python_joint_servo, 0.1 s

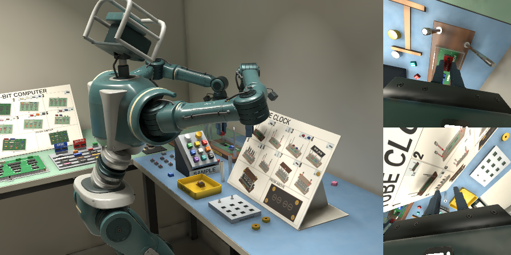R joints 108 58 -92 118 -75 98 -76, 382 -233 1007, 0 0 -100, -69 -73 0, 32. L joints 101 35 -109 89 99 -77 -38, 510 173 887, 0 0 -100, 100 0 0, 16. Torso joints 340. Base. Camera -531 -1579 1512, 44 85 -28, 88 -47 -5
right.servo_j([1.886, 1.018, -1.599, 2.063, -1.307, 1.705, -1.323])
right.gripper.move(0.032)
left.servo_j([1.757, 0.604, -1.906, 1.550, 1.731, -1.353, -0.667])
left.gripper.move(0.016)
torso.move(0.340)
base.move(0.000, 0.000, 0.000)

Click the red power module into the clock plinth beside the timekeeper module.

right.servo_j([1.885, 1.018, -1.599, 2.062, -1.307, 1.705, -1.323])
left.servo_j([1.736, 0.591, -1.909, 1.542, 1.718, -1.336, -0.659])
left.gripper.move(0.008)
